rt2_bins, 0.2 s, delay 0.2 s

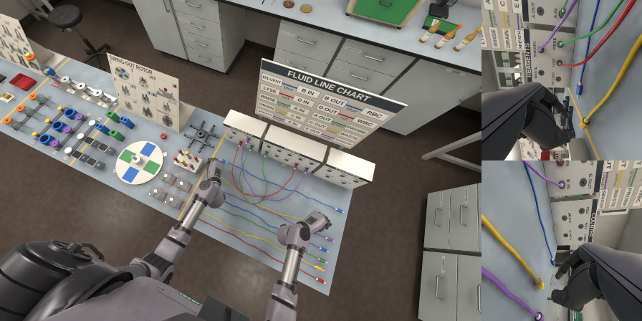R 389 -304 52, 5 -78 -62, 97 -11 20, 9, tips 15 29 124, 22 63 126, 5 44 75, -11 40 66, -27 37 60. L 436 294 52, 26 73 -63, -96 17 -20, 9, tips 15 -29 124, 22 -63 126, 5 -44 74, -11 -40 66, -27 -38 59. Base. Camera 211 23 924, 33 15 -93, 42 -91 0

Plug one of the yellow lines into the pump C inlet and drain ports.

0 128 129 116 129 128 136 231 128 128 128 128 128 128 128 128 128 128 128 128 128 128 128 129 128 116 128 128 128 231 128 128 128 128 128 128 128 128 128 128 128 128 128 128 128 128 128 128
